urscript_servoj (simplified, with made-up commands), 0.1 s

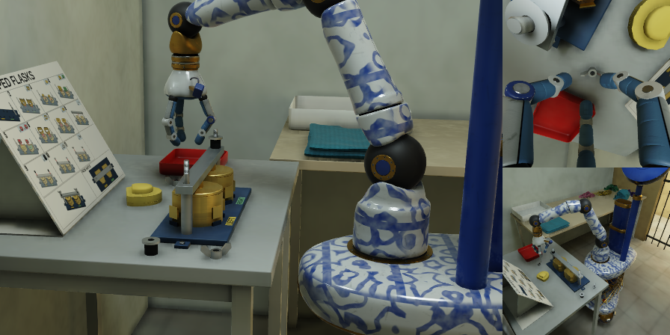R joints 30 21 5 86 -2 73 -21, 486 -207 112, 1 0 -100, 100 -5 1, 39, tips 0 -28 146, 24 14 146, -23 13 146. Torso joints 361. Base. Camera 222 1305 420, 8 -97 -24, -100 -8 2
servoj([0.5238, 0.3595, 0.0938, 1.5094, -0.0337, 1.2662, -0.3731])
rq_move(186)
set_thumb([0.000, -0.028, 0.146])
set_index([0.024, 0.014, 0.146])
set_middle([-0.023, 0.013, 0.146])
set_torso([0.361])
set_base([0.000, 0.000, 0.0000])

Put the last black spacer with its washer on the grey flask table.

servoj([0.5240, 0.2671, 0.0969, 1.4986, -0.0223, 1.3684, -0.3832])
rq_move(184)
set_thumb([0.000, -0.028, 0.147])
set_index([0.025, 0.014, 0.147])
set_middle([-0.025, 0.014, 0.147])
